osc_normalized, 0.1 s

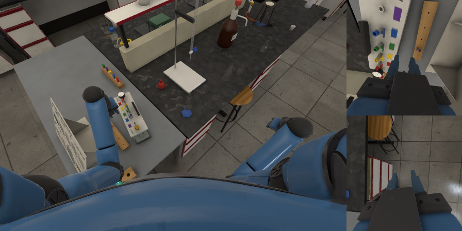R 357 -529 225, 37 -30 -88, -63 -78 0, 36. L 508 300 198, 19 3 -98, -52 85 -8, 29. Base. Camera 95 -4 885, 48 -3 -88, -6 -100 0

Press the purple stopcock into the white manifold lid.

[0.000, 0.000, 0.000, 0.000, 0.000, 0.000, 0.23, 0.009, 0.110, -0.108, -0.060, 0.110, 0.038, 0.38, 0.000, 0.000, 0.000]
